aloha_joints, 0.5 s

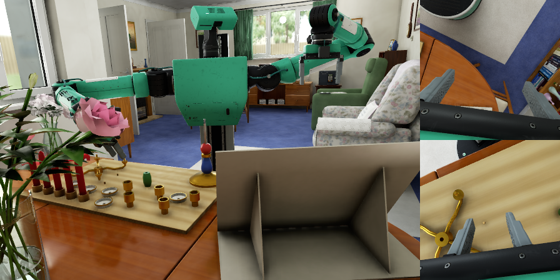R joints 82 72 -89 115 112 -92 74, 411 -336 103, -40 25 -88, 52 85 0, 50. L joints 11 108 17 126 122 -101 40, 352 405 344, 0 0 -100, 0 100 0, 110. Torso joints 476. Base. Camera 1427 134 427, -96 -11 -26, -10 99 -5
[0.194, 1.893, 0.299, 2.206, 2.131, -1.755, 0.707, 1.00, 1.432, 1.260, -1.556, 2.008, 1.957, -1.614, 1.288, 0.46, 0.476, 0.000, 0.000, 0.000]

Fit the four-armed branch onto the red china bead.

[0.193, 1.896, 0.302, 2.203, 2.134, -1.756, 0.705, 1.00, 1.433, 1.399, -1.607, 1.924, 1.862, -1.735, 0.884, 0.46, 0.474, 0.000, 0.000, 0.000]
